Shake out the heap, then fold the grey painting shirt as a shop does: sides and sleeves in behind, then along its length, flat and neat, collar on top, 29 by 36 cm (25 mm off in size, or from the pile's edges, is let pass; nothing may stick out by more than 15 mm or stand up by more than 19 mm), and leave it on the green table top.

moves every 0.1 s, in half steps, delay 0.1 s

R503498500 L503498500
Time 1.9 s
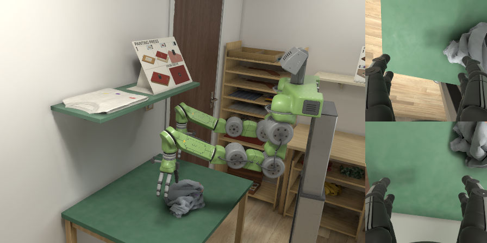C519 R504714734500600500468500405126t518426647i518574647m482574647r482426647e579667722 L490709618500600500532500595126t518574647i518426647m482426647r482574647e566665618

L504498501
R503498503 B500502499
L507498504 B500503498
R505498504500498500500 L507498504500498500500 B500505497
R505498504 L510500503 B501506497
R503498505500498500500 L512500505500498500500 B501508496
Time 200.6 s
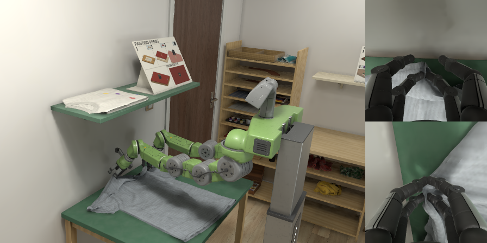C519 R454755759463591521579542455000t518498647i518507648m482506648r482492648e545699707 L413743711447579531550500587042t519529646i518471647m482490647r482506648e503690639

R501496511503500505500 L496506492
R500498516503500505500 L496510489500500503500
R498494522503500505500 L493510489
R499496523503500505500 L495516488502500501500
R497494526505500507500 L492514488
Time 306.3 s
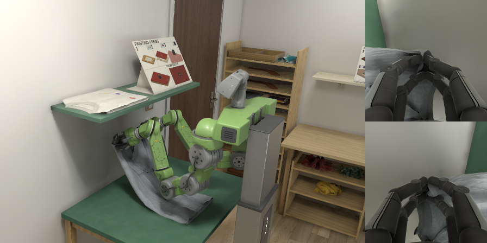C519 R448686738425551543544586475000t518496647i518512646m482508648r482493647e545710697 L421686691426551543456414525000t518501647i518485646m482495647r482504647e495720636

R524484484 L524484484500500500500
R531486479 L532486477
R539486475498500499500 L539488475498500499500
R546488470 L546488470
R550488469 L548488470498500499500
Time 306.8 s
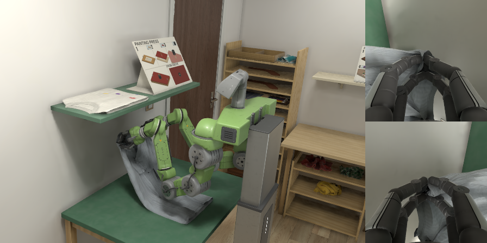C519 R455682733425551543544586474000t518496647i518512646m482508648r482493647e548710695 L428682686426551543456414525000t518501647i518485646m482495647r482504647e497720636

R550490469500500497500 L548490467
R547492472 L547490469498500499500
R543494473 L543492473
R538494477498502499500 L538494477500500497500
R527494483 L527496483498500496500
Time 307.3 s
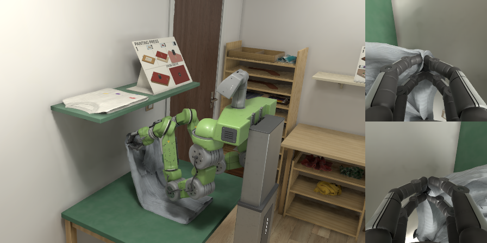C519 R467680725426552542545586474000t518496647i518512646m482508648r482493647e556711692 L440680678426551543456414526000t518501647i518485646m482495647r482504647e502721633

R517496488500500497500 L517496488
L508498494
R504500498
hold
hold
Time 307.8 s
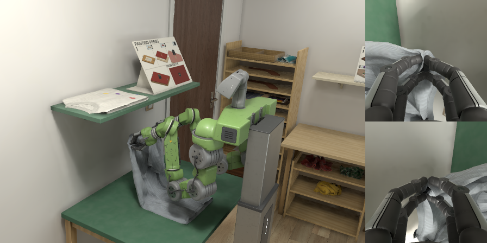C519 R470680724427553542546585474000t518496647i518512646m482508648r482493647e558711690 L443680676427553543454415526000t518501647i518485646m482495647r482504647e504720632

hold
hold
hold
hold
hold
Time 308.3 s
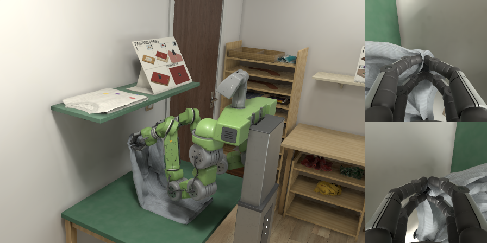C519 R470680724427553542546585474000t518496647i518512646m482508648r482493647e558711690 L443680676427553543454415527000t518501647i518485646m482495647r482504647e504720632

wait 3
R501498498
R500498500 B499500500
R499498502 L499498502
R499498502 L499498502 B498500500
R497498500 L496498502 B497500500
R496500502 L495498503 B495500500
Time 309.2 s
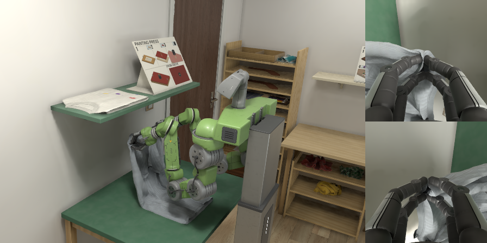C519 R470680724427553542546585474000t518496647i518512646m482508648r482493647e558710690 L443680677427553543454415527000t518501647i518485646m482495647r482504647e504720632

R495498503 L495498503 B495500500
R493498505 L495498503 B494500500
R492498506 L493498505 B494501500
R489500507 L489500507 B493501500
R489498507 L488498505 B493500500
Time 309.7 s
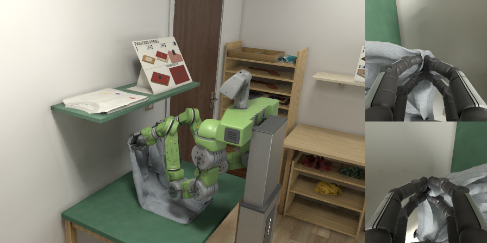C519 R470680724427553542546585474000t518496647i518512646m482508648r482493647e559710689 L443680677427553543454415527000t518501647i518485646m482495647r482504647e506719631

R488498508 L486498507 B492500500
R488498508 L487498510 B491500500
R487498510 L487498510 B490501500
R485498508 L485496508 B490501500
R484498510 L484498510 B489501500
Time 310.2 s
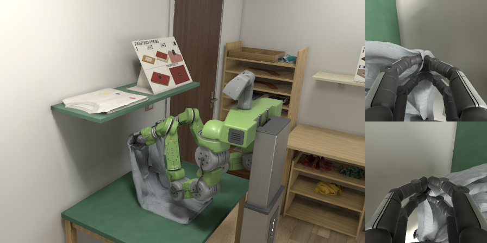C519 R470680724427553542546585474000t518496647i518512646m482508648r482493647e560709688 L443680677427553543454415527000t518501647i518485646m482495647r482504647e507718630

R483498512 L481500510 B488500500
R481498513 L481498513 B488500501
R481498513 L481498513 B487500501
R480498515 L481498513 B487501500
R478498513 L480498512 B486501500
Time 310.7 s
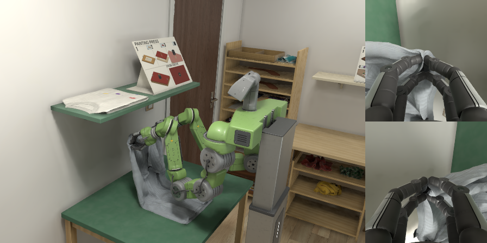C519 R470680724427553542546585474000t518496647i518512646m482508648r482493647e561708686 L443680677427553543454415527000t518501647i518485646m482495647r482504647e510717628

R478496513 L477496512 B486501500
R476498514 L476498514 B485500500
R477498515e488494505 L477498515e481498513 B485500500
R476498516e482492509 L476500516e488502508 B484501500
R477498518e486494507 L476498516e485494511 B484501500
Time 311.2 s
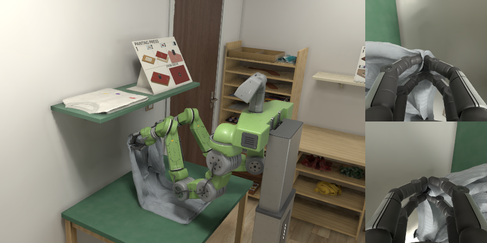C519 R469680724427553542546585474000t518496647i518512646m482508648r482493647e563706684 L442680677427553543454415527000t518501647i518485646m482495647r482504647e513716626

R474498515e480492512 L474496515e492496504 B484501500
R474498515e486496507 L474498515e485492508 B484500500
R473496517e477492512 L473498517e491496505 B483501500
R475498518e484496507 L473498519e484490510 B482501500
R473498519e476492514 L473496519e491494505 B482501501
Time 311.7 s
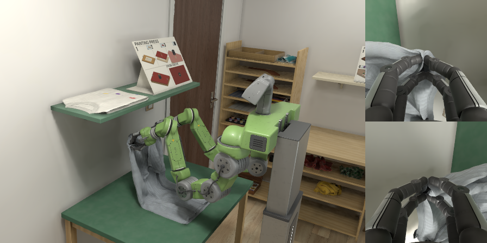C519 R469680724427553542546585474000t518496647i518512646m482508648r482493647e565703682 L442680677427553542454415527000t518501647i518485646m482495647r482504647e516713624

R473498517 L473496517 B482500501
R472496518 L473498517 B483501500
R472500518 L472498518 B482501500
R472498518 L470500517 B482501500
R472498518 L470498517 B482500500
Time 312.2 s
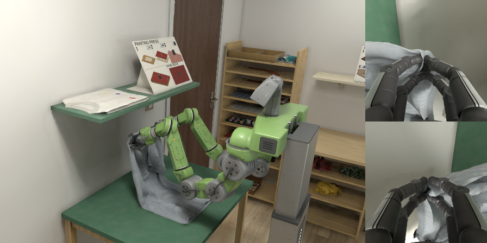C519 R469680724427553542546585474000t518496647i518512646m482508648r482493647e567701680 L442680677427554542454416527000t518501647i518485646m482495647r482504647e521710620

R475496518 L473496517 B482501500
R472498518 L472498518 B482501500
R472498518 L472498518 B482501500
R472498518 L472498518 B482501500
R472500518 L472498518 B482501500
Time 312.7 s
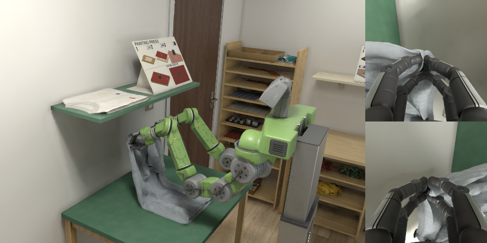C519 R469680724427553542546585474000t518496647i518512646m482508648r482493647e570697678 L442680677427553542454416527000t518501647i518485646m482495647r482504647e525706617

R473496517 L473496517 B483501500
R473496517 L473498517 B483500501
R475498518 L473498517 B483500501
R475498518 L473498517 B483501500
R476498516 L476496516 B483501500
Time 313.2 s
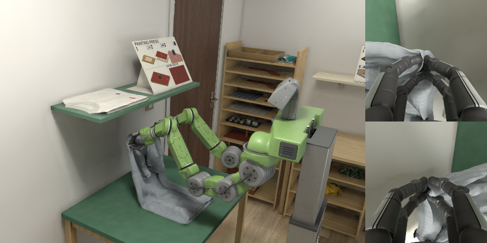C519 R468680724426553542546585474000t518496647i518512646m482508648r482493647e573693676 L441680677427553542454415526000t518501647i518485646m482495647r482504647e529701615

R474498515 L476498514 B483501500
R476496516 L476498514 B484501500
R477496515 L476496516 B485501500
R477498515 L476498516 B485500500
R477500515 L477498515 B485500500
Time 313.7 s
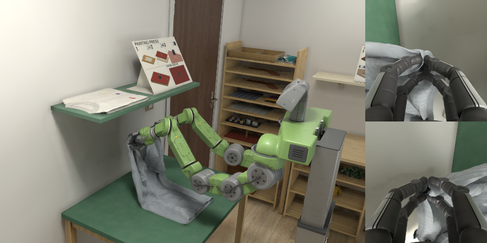C519 R468680724426553542546585474000t518496647i518512646m482508648r482493647e575689675 L441680677427553542454415526000t518501647i518485646m482495647r482504647e532697612

R479498516 L480496515 B486501500
R481496513 L481498513 B486501500
R481498510 L480498512 B487501500
R481498510 L481498510 B487500500
R483496512 L483496512 B488500500
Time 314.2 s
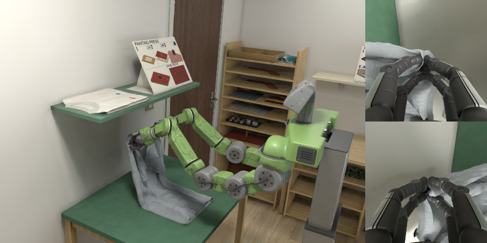C519 R468680724426553542546585474000t518496647i518512646m482508648r482493647e578684673 L441680677427553542454415526000t518501647i518485646m482495647r482504647e536691610

R483498512 L483498512 B488500500
R485498511 L485498511 B489501500
R485498511 L485498508 B490501501
R487498510 L486496507 B491500501
R486498507 L486498507 B491500500
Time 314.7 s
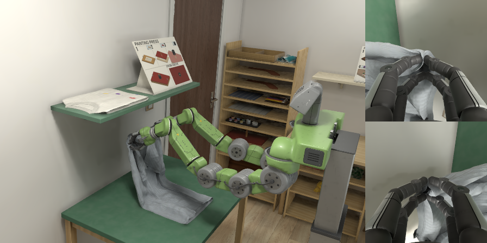C519 R468680724426553542546585474000t518496647i518512646m482508648r482493647e579679671 L441680677427553542454415526000t518501647i518485646m482495647r482504647e539685608

R489498507 L489500507 B491500500
R492498506 L492496506 B492501500
R493496505 L492498504 B493500500
R493498505 L492496504 B494500500
R493498505 L492498504 B495500500
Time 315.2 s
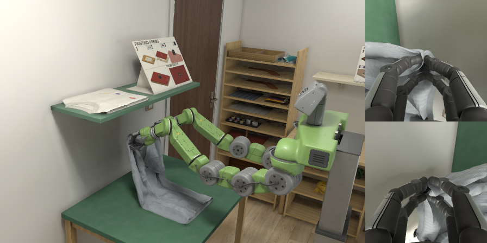C519 R468680724426553542546585474000t518496647i518512646m482508648r482493647e581676670 L441680677427553542454415526000t518501647i518485646m482495647r482504647e541682607

R496498505 L495498503 B496501500
R496496502 L496498502 B496500500
R497498500 L497498500 B497500500
R500498500 L500496500 B498500500
B498500500
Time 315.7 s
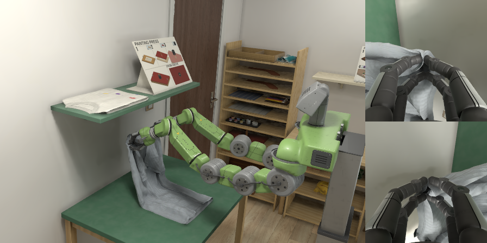C519 R468680724426553542546585474000t518496647i518512646m482508648r482493647e581674670 L441680677427553542454415526000t518501647i518485646m482495647r482504647e542679606

L501500498
R501498498
hold
hold
hold
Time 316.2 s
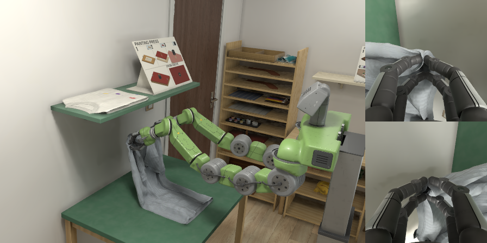C519 R468680724426553542546585474000t518496647i518512646m482508648r482493647e582674670 L441680677427553542454415526000t518501647i518485646m482495647r482504647e542679606

hold
hold
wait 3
R511500493 L511498493
R520500488498500499500 L520500488498500499500
R534502478 L532500480
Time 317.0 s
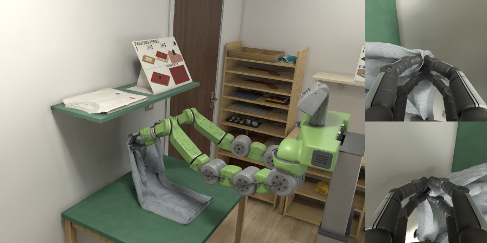C519 R469680723426553542546585474000t518496647i518512646m482508648r482493647e582675670 L442680676427553542454415526000t518501647i518485646m482495647r482504647e543680606

R546500473500500497500 L544502472498500499500
R557504466498500496500 L555504465498500496500
R560504462 L560504462
R563508462 L563506462
R563510462498502496500 L562510463497500497500
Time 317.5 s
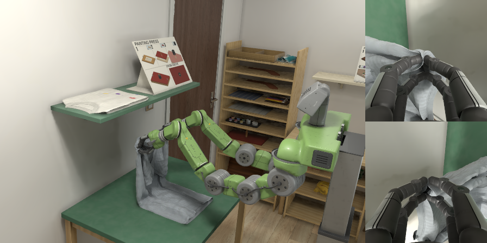C519 R482681715427555541548584473000t518496647i518512646m482508648r482493647e589685666 L455681668428555542452417527000t518501647i518485646m482495647r482504647e547692603

R559510463 L558510465
R552510465498500496500 L552512468497500497500
R547518469498500496500 L548518470497500495500
R544524472497500495500 L544522472497500495500
R544534472495500493500 L544532472497500495500
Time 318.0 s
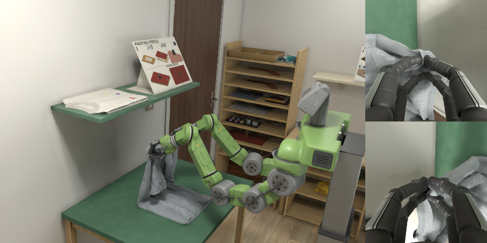C519 R497686706429558540550581471000t518496647i518512646m482508647r482493647e599697660 L470686659429558540450419529000t518501647i518485646m482495647r482504647e556704598

R544542472495500493500 L544542472495500493500
R544550472497500495500 L544550472495500493500
R544552472498500493500 L544554472497500495500
R541554472498500493500 L542554475498500493500
R538552477497500495500 L538552477496500492500
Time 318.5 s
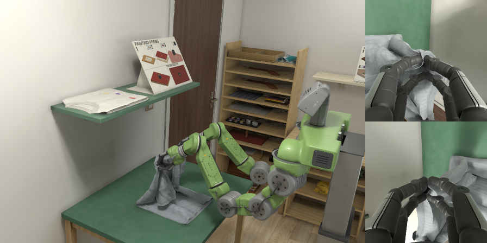C519 R508699699433563539555578469000t518496647i518512646m482508647r482493647e609707655 L482699652433563539445422531000t518501647i518485646m482495647r482504647e564715592

R532548480497500495500 L531548479495500493500
R527540483495500493500 L527542483497500495500
R520530488495502493500 L519530487497500495500
R512520492497500495500 L512518492497500495500
R507508495498500496500 L507508495
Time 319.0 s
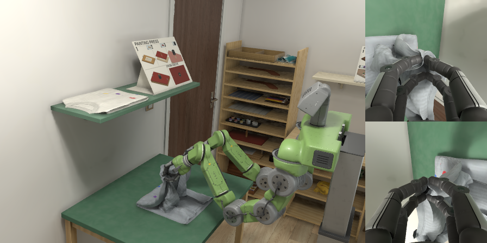C519 R514709695436568537558574466000t518496647i518512646m482508647r482493647e615711653 L488709648436568537441426534000t518501647i518485646m482495647r482504647e569720588

hold
R501498498
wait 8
Rm500455465
hold
R505500497 L505500497498500499500
R514506493498500499500 L513506490
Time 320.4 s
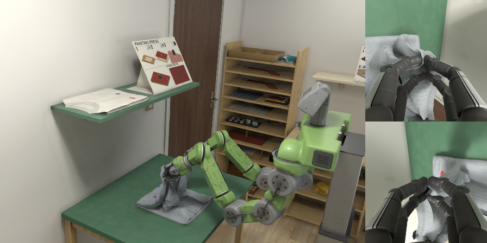C519 R515710695437568536559573466000t518496647i518512646m482508647r482493647e615711653 L488710648437568537441427534000t518501647i518485646m482495647r482504647e569720588

R526514485498500496500 L524512484498500496500
R538520477498500496500 L538520477498500496500
R546526470498500496500 L547528472498500496500
R551532467498500496500 L551534467497500495500
R551534467498500496500 L551536467
